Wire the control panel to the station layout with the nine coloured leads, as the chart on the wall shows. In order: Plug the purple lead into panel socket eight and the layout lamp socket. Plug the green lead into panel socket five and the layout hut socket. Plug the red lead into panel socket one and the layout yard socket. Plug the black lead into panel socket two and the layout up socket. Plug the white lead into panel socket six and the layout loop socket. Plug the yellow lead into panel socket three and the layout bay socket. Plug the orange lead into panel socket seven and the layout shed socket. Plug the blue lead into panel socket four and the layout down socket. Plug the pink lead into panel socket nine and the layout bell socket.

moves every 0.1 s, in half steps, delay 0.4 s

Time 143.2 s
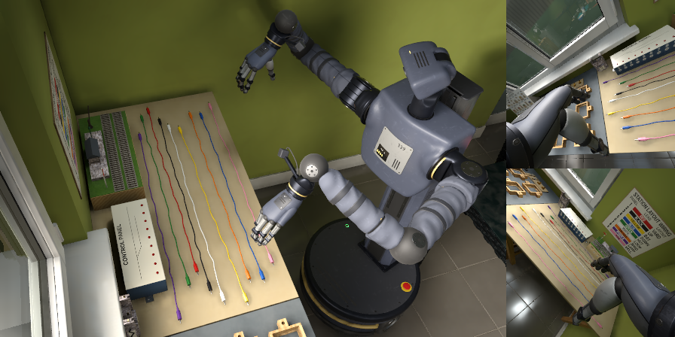C549 R516765574500600500418500443096t515488623i521606624m504606625r487607622l472604602e559773639 L525782442500600500582500558096t515512623i521394624m504394625r487393622l472396602e609763416

hold
Lm500502500
Li498500500m500519499r500511501l500502501
Li496500500m500544485r500542494l502524507
Li495500500m501555462r502563467l506554496
Lm502540457r503550448l507560468
Li498500500m502517470l505537455
Ll501511465
Lm500501494l500500486
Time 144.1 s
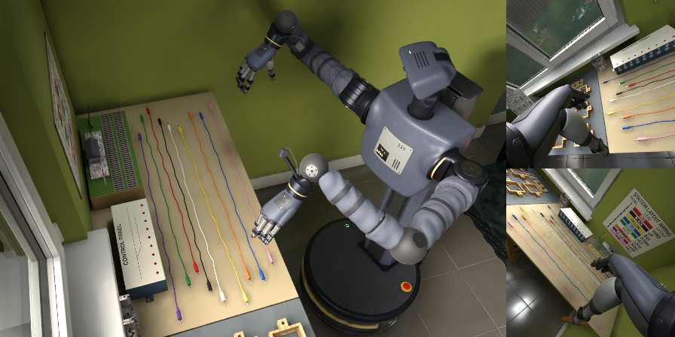C549 R516765574500600500418500443096t515488623i521606624m504606625r487607622l472604602e559773639 L525782442500600500582500558085t515512623i518395624m504429617r487424620l473412608e609763416

Lm500500495r500499495l500499494
Rm500498500
Ri498500500m500481499r500489501l500498501 Lr500500498
Ri496500500m500456485r500458494l502476507 Lr500500499
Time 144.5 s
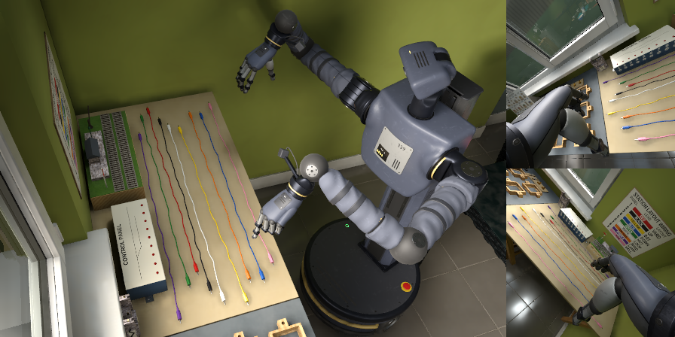C549 R516765574500600500418500443096t515488623i521606624m504606625r487607622l472604602e559773639 L525782442500600500582500558071t515512623i515395624m506457579r490461571l478462564e609763416

Ri495500500m502445462r502437467l506446496
Rm502460457r503450448l507440468
Ri498500500m502483470l505463455
Rl501489465
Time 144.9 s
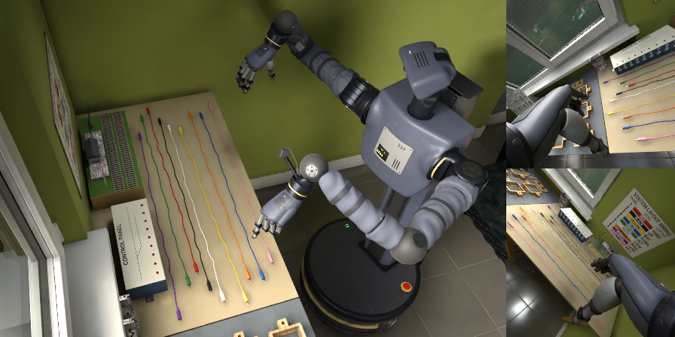C549 R516765574500600500418500443096t515488623i520606624m504593625r487599622l472602603e559773639 L525782442500600500582500558072t515512623i515394624m506457574r490460567l479461560e609763416

Rm500499494l500500486
Rm500500495r500501495l500501494
R500494500 L500494500
R500480500r500500498e500482500 L500480500e500482500
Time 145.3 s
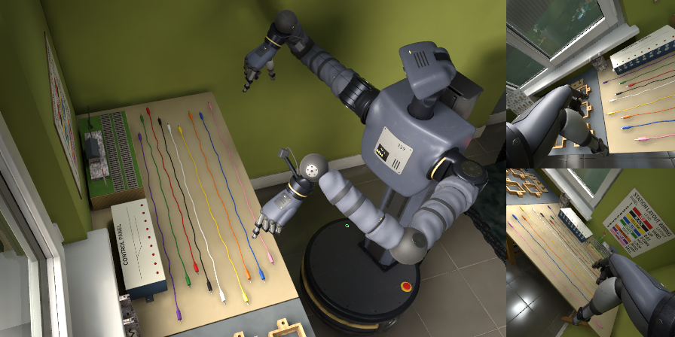C549 R516765574500600500418500443071t515488623i516605624m506544580r490539572l479538570e559773639 L525782442500600500582500558072t515512623i515394624m506457574r490460566l479461560e609763416

R500464500r500500499e502464500 L500464500e500464500
R502456500e502454502 L502456500e500454500
R502458500e500460500 L502458500e500460500
R502466500e500466500 L500466500e500466500
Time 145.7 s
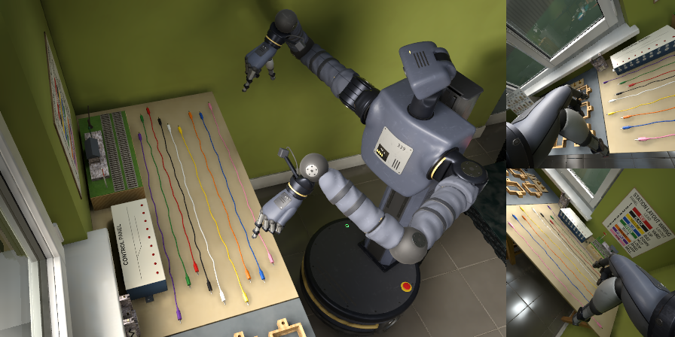C549 R516763574501600500418500443072t515488623i515605624m506543574r490540567l479539560e558772639 L524780442500600500582500558072t515512623i515394624m506457574r490460566l479461560e609761416

R500482498e502480502 L500484500e498480500
hold
hold
hold
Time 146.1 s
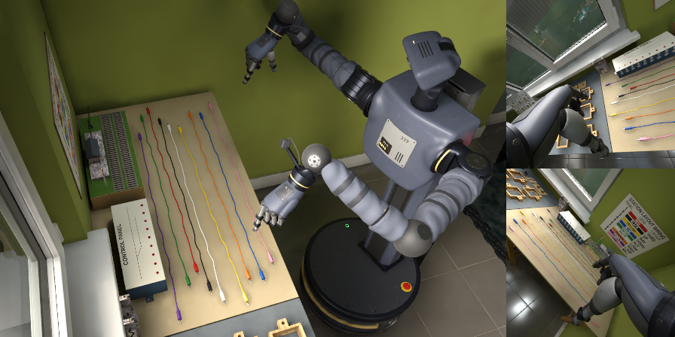C549 R516755574500600500418500443072t515488623i515606624m506543574r490540566l479539560e558764639 L525772442500600500582500558072t515512623i515394624m506457574r490460566l479461560e609754416

L500498500
hold
L502502498500502500500
L508510492502506500500
L518522482502510498500e522528479
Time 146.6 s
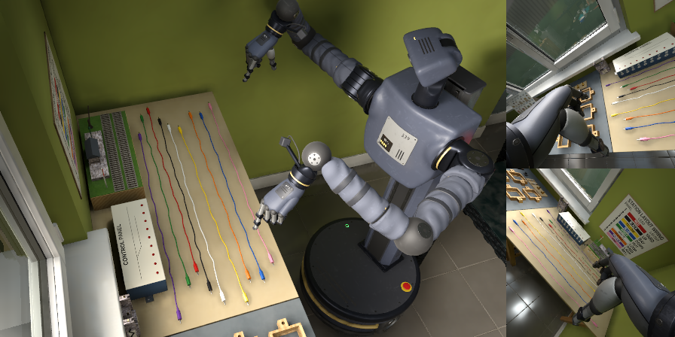C549 R516754574500600500418500443072t515488623i515606624m506543574r490540566l479539560e559762639 L525771442500600500582500558072t515512623i515394624m506457574r490460566l479461560e609752416

Re502498502 L527534469502516498500e533546471
L539544461502522500500e549560463
L553552453502526500500e565572458
L567558446498528500500e581578458
L577560442494530502500e595578462
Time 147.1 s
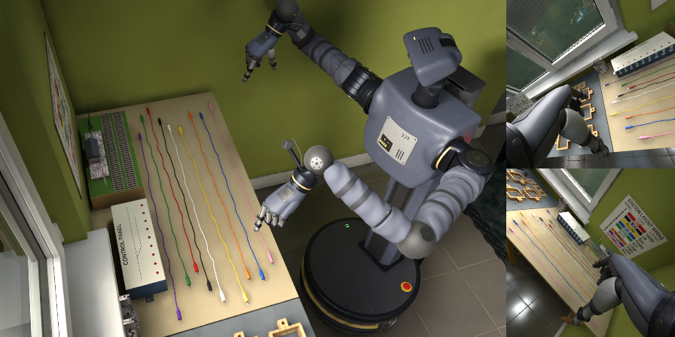C549 R516754574500600500418500443072t515488623i515606624m506543574r490540566l479539560e559762639 L526773440501600501584499554072t515512623i515394624m506457574r490460566l479461560e611754414

L587558440488530504500e609574467
L597556442482530502500e617566475
L603550446476530501500e622554483
R500500502 L603542454472528501500e622540491
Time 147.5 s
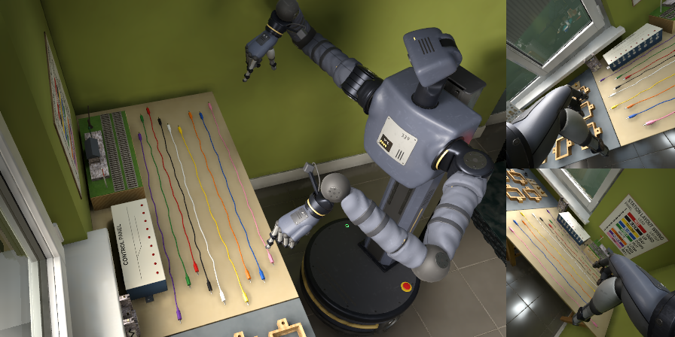C549 R516754574501600500418500443072t515488623i515606624m506543574r490540566l479539560e559762640 L537784430501600501593499537072t515512623i515394624m506457574r490460566l479461560e625769405

L599532464470526499500e616522497
L589524474470526495500e602510502
L578516482472524495500e586500506
L562512489476520495500e570496506
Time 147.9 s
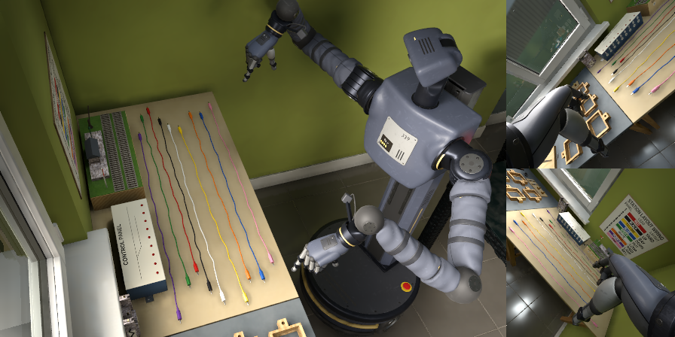C549 R516754574501600500418500443072t515488623i515606624m506543574r490540566l479539560e559762640 L557796417497599488599505515072t515512623i515394624m506457574r490460566l479461560e650784399

L546508493480516494500e550492505
L530504497486510494500e528494503
L516500500494504496500
L504500500
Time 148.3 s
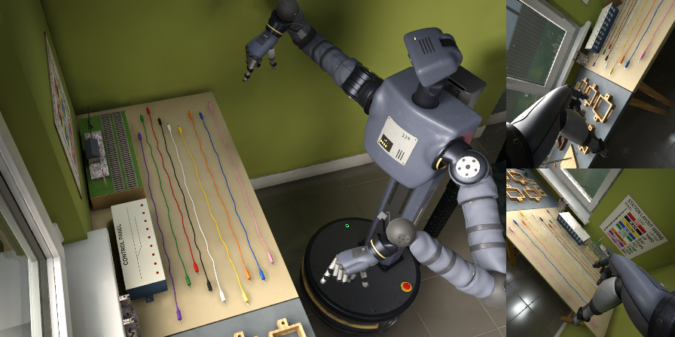C549 R516754574500600500418500443072t515488623i515606624m506543574r490540566l479539560e559762640 L577802410494594466600504494072t515512623i515394624m506457574r490460566l479461560e673787399

L500500500500500500500
L500500500
hold
hold
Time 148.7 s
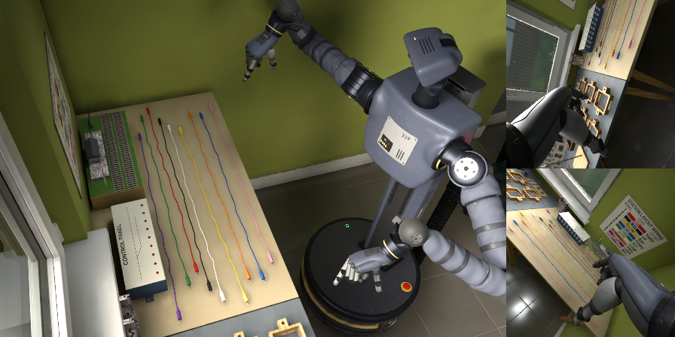C549 R516754574500600500418500443072t515488623i515606624m506543574r490540566l479539560e559762640 L584802409494590457599500486072t515512623i515394624m506457574r490460566l479461560e681785400

R500502500
R498504500
R496508500
R494512500e498510496
R492518500e496514494
R490520498500500498500e500516500
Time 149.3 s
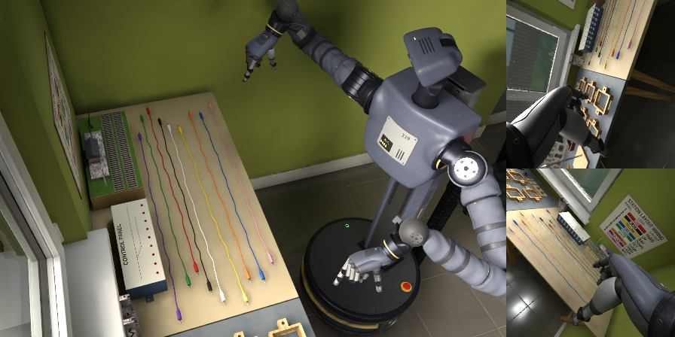C549 R516754574500600500418500443072t515488623i515606624m506543574r490540566l479539560e559762640 L584802409494590457599500486072t515512623i515394624m506457574r490460566l479461560e682785400

R490526498e502512498
R490528496500498498500e502520500
R490532494e502520498
R488536490500496498500e498526496
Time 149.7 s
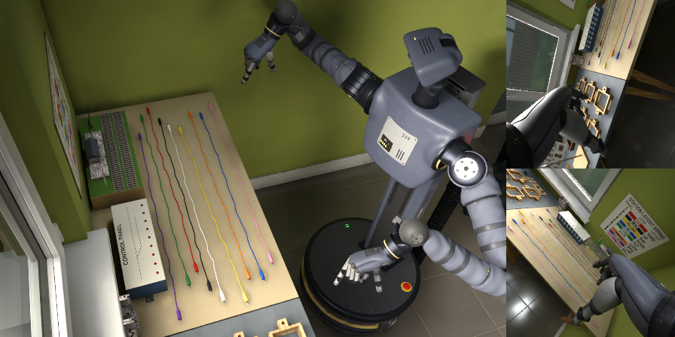C549 R514757574501600500418500443072t515488623i515606624m506543574r490540566l479539560e559765639 L584802409494590457599500486072t515512623i515394624m506457574r490460566l479461560e681785400

R488540486500494498500e498526494
R488542484500494498500e496528492
R490544480500494498500e496530492
R491546472500492500500e492532486
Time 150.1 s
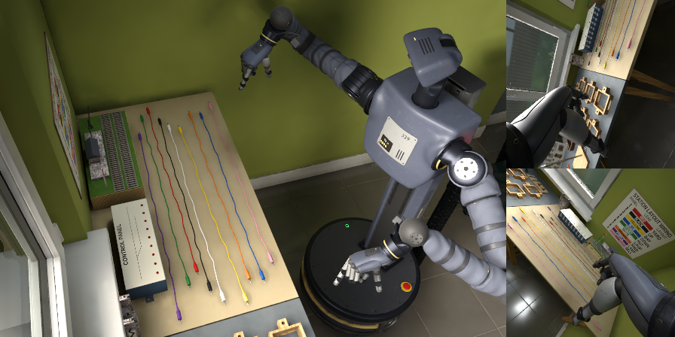C549 R512763573502600500419502442072t515488623i515606624m506543574r490540566l479539560e560768639 L584803409494590457599500486072t515512623i515394624m506457574r490460566l479461560e681785400

R491548466500490500500e490534484
R493546462500488500500e488534482
R497546456498486500500e485536478
R499544450498484500500e483530478
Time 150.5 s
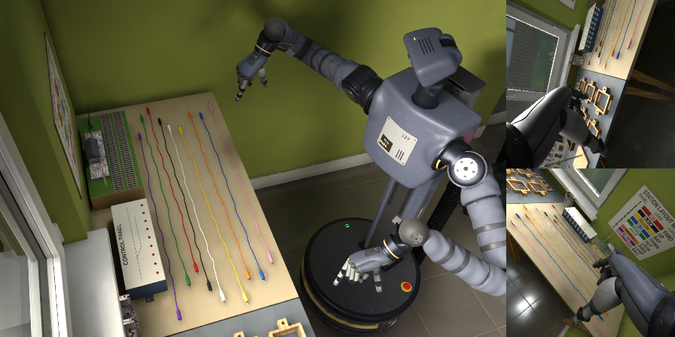C549 R510772570504600500422503438072t515488623i515606624m506543574r490540566l479539560e558773638 L584802409494590457599500486072t515512623i515394624m506457574r490460566l479461560e681785400

R501542446500482502500e481532476
R505540442500480502500e477530471
R509536438500480504500e477528469
R511534438500480504500e477524469
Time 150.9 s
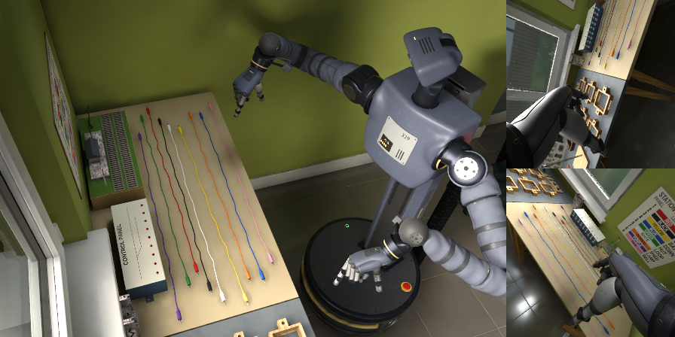C549 R508784560504600500429503430072t515488623i515606624m506543574r490540566l479539560e555782633 L584802409494590457599500486072t515512623i515394624m506457574r490460566l479461560e681785400

R512530436498478504500e477522467
R515526438500478506500e475518467
R517522438500480508500
R519520442500480506500
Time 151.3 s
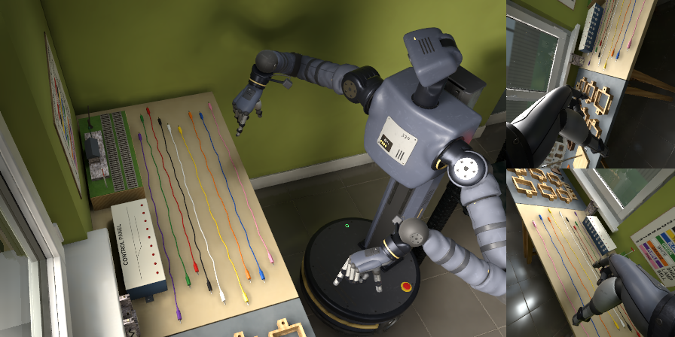C549 R509791549503600501438503422072t515488623i515606624m506543574r490540566l479539560e551786628 L584802409494590457599500486072t515512623i515394624m506457574r490460566l479461560e681785400

R521516445500480506500e477508469
R521514449500480508500e479502472 L500500500
R519512454502482508500e479500472
R519510460502484506500e481498476
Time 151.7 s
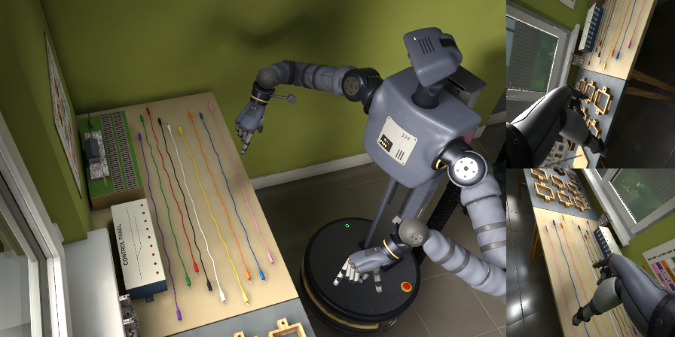C549 R512797535498600502451501413072t515488623i515606624m506543574r490540566l479539560e545789620 L584802409494590457599500486072t515512623i515394624m506457574r490460566l479461560e681785400

R517508464500486506500e486498480
R515508470500488506500e488498484
R511506478500490506500e490496486
R510504484500492504500e494500490
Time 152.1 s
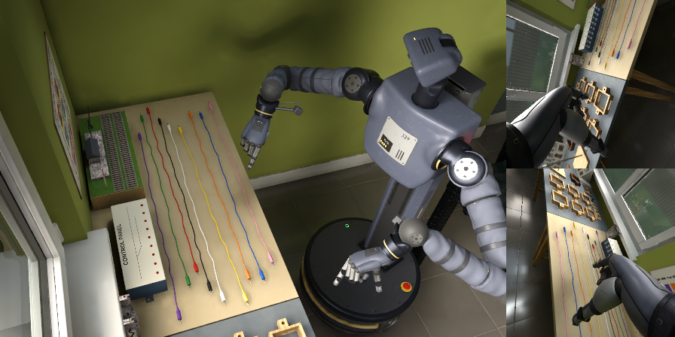C549 R516800524493600503465500406072t515488623i515606624m506543574r490540566l479539560e540790614 L584802409494590457599500486072t515512623i515394624m506457574r490460566l479461560e681785400

R508502488500494502500e496500492
R504502492500496502500e496496496
hold
hold
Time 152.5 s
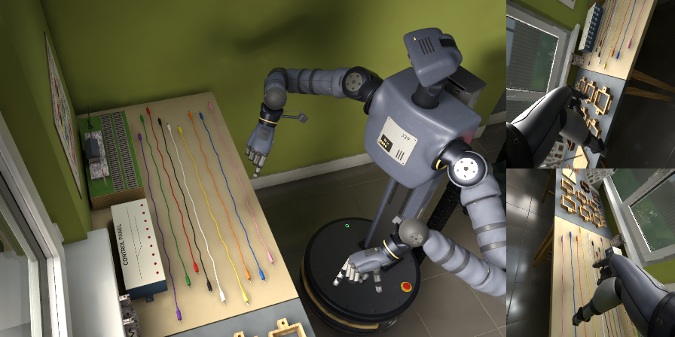C549 R519802517488599503474500403072t515488623i515606624m506543574r490540566l479539560e537790610 L584803409494590457599500486072t515512623i515394624m506457574r490460566l479461560e681785400

hold
R502498502t500507502i500493502 Lt500493502i500507502
R502498502500500498500t500512501i500489501 Lt500488502i500511502
Rt500511501i500488501 Lt500489501i500512501
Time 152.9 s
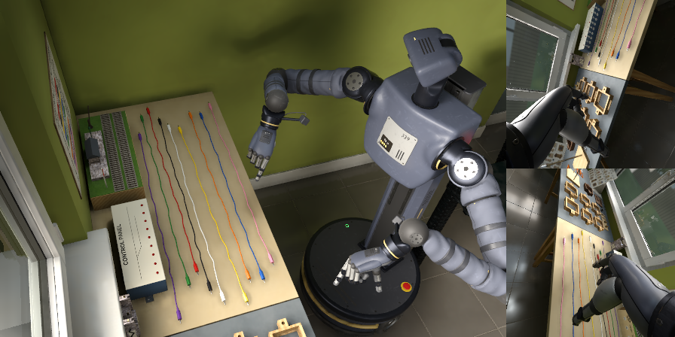C549 R520802515486599503477500403072t515488623i515606624m506543574r490540566l479539560e536789609 L584802409494590457599500486072t515512623i515394624m506457574r490460566l479461560e681785400

Rt500511500i500488500 Lt500489500i500511500
Rt500510500i500488500 Lt500491499i500510499
Rt500511500i500488500 Lt500490500i500511500
Rt500511500i500488500 Lt500489500i500512500
Rt500510500i500488500 Lt500489500i500512500
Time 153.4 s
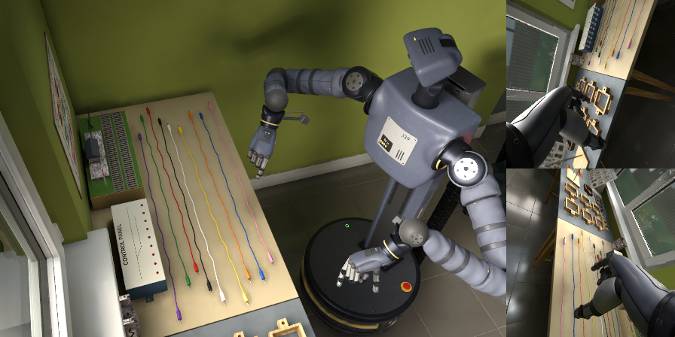C549 R520802515487599503477500403055t515499625i515594625m506543574r490540566l479539560e536789609 L584802409494590457599500486055t515501625i515406626m506457574r490460566l479461560e681785400

Rt500510500i500488500e506532480 Lt500490500i500512500
Rt500509500i500488500e511560462 Lt500491500i500512500
Rt500509500i500495500e515568452 Lt500491500i500505500
Rt500507500i500498500e517566446 Lt500490500i500505500
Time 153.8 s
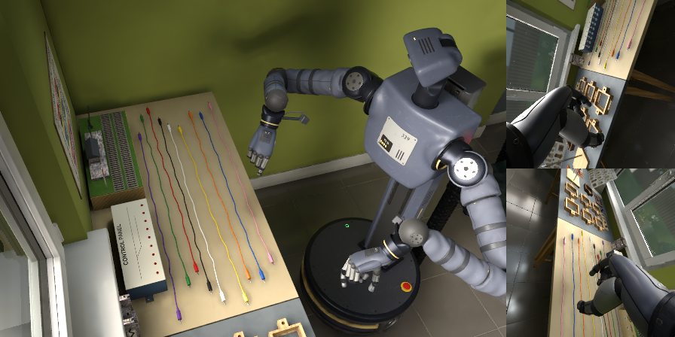C549 R520802515487599503477500403035t515511625i515579625m506543574r490540566l479539560e536789609 L584802409494590457599500486036t515489625i515420625m506457574r490460566l479461560e681785400

Rt500509498i501489497m500500499r500500499l500500499e519564440 Lt500496499i500507499
Rt500503500i500497500m500501500r500501500l501500500e520560435 Lt501485495i502520494m500500498r500500497l500500498
Rt500508498i500493498m500500499r500500499l500500499e522554431 Lt500496499i500503499m500499500r499500500l501500500
Rt501517495i502486495m500500497r500500497l500500498e524550427 Lt501488497i502507497m500500498r500500499l500500499
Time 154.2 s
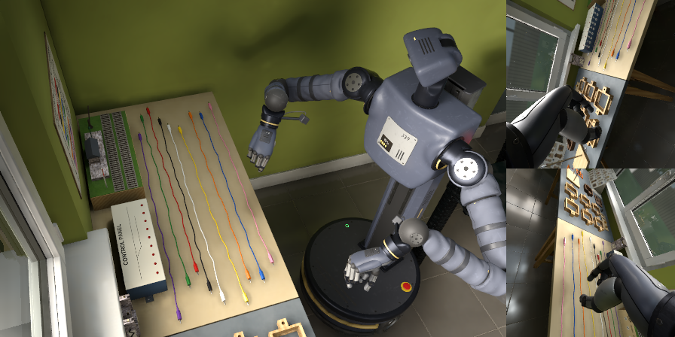C549 R520802515487599503477500403016t515524625i516566626m506543574r490540566l479539560e539803599 L584802409494590457599500486016t515476625i516433626m506457574r490460566l479461560e681785400

Rt500502500i500499500m500500501r499500500l500500501e524544425 Lt499505502i498490503m500500501r500500501l500500501
Rt500494502i499508503r500500501l500500501e517528446 Lt500500501i500500501m500501500l500500499
Ri498511503m500500502 Lt499507502i498492502m500500501r500500501l500500501
Li499495501m500500501
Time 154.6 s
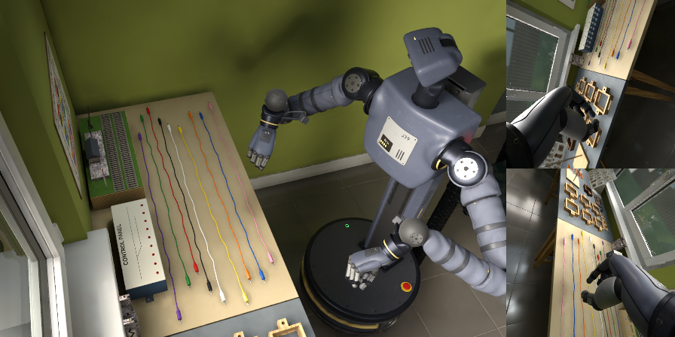C549 R520802515487599502477499403007t515530624i516560625m506544574r490540566l479539559e543813589 L584802409494590457599500486000t516465622i517447622m506456573r490460565l479461559e681785400

Li499495501
hold
hold
B500500496
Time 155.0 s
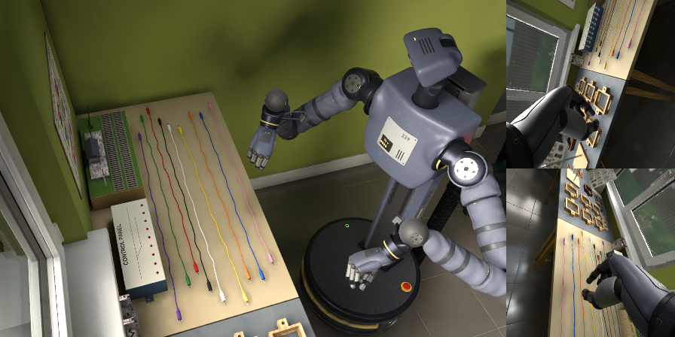C549 R520802515487599503477500403006t515531624i516561625m506544574r490540566l478539559e546819578 L584803408494590457599500486002t515467624i516442624m506457574r490460566l478461559e681785400

B500500488
B500500477
L498498502 B500500466
R498502504 B500500456
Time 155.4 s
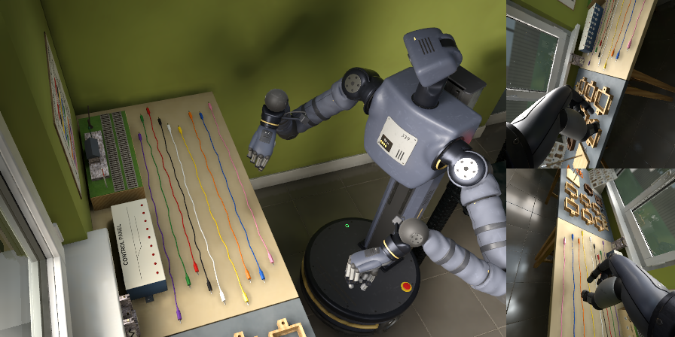C549 R520802515487599503477500403008t515530624i515563625m506544574r490540566l478539559e546819578 L584802409494590457599500486008t515470624i515437625m506456575r490460566l478461560e681785400

L498500502 B500500448
R500500502 B500500441
L498500502498502500500 B500500434
B500500429
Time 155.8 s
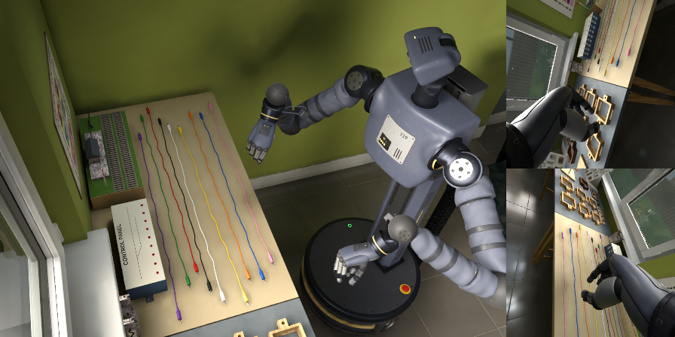C549 R519802525487599504469500405008t515530624i515563625m506544574r490540566l478539559e549819584 L575802414490590457598500478008t515470624i515437625m506456575r490460566l478461560e673785398

R500500502 L500498502500500500500 B500500425
B500500422
B500500420
L500500500 B500500420
